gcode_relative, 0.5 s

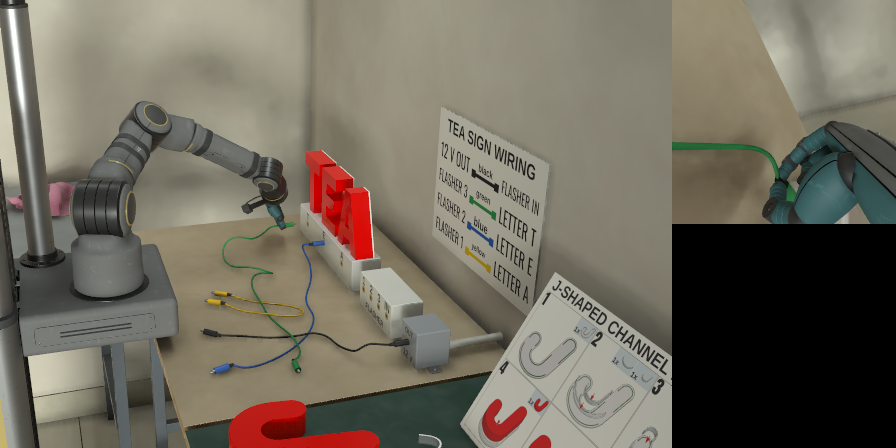R 508 370 35, 35 -3 -94, 8 100 0, 0, tips 14 30 91, 16 45 92, 5 37 56. Base. Camera -18 -1535 839, 31 88 -37, 95 -32 2

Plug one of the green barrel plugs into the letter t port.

G91 G1 X22.2 Y-4.9 Z0.0 A-0.3 B-0.1 C-2.8 S0.3
